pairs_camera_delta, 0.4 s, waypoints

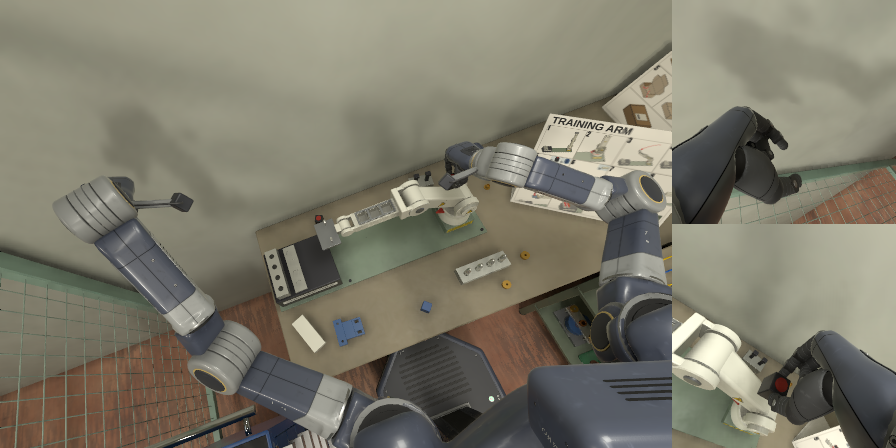R 291 -117 819, 13 39 91, -29 -86 41, 11, tips 15 28 124, 15 63 126, 7 45 63, -10 42 56, -22 42 51. L -401 -9 632, -36 52 78, 33 85 -41, 21, tips 15 -21 125, 15 -72 126, 6 -44 75, -10 -40 66, -21 -39 60. Base. Camera 1065, -13 -39 -91

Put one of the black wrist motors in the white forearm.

R: position x=-95 y=+10 z=-28 rotation rx=-0.3 ry=-1.4 rz=-0.9 grip=-11 thumb thumb_x=+2 thumb_y=+17 thumb_z=-5 index index_x=+3 index_y=-17 index_z=-5 middle middle_x=+0 middle_y=+0 middle_z=+0 ring ring_x=+0 ring_y=-1 ring_z=+1 little little_x=+0 little_y=+0 little_z=+0 | L: position x=-1 y=+0 z=+0 grip=+1 thumb thumb_x=+0 thumb_y=+1 thumb_z=+0 index index_x=+0 index_y=+0 index_z=+0 middle middle_x=+0 middle_y=+0 middle_z=+0 little little_x=+0 little_y=+0 little_z=-1 | base forward=+0 left=+0 turn_left=+0.0
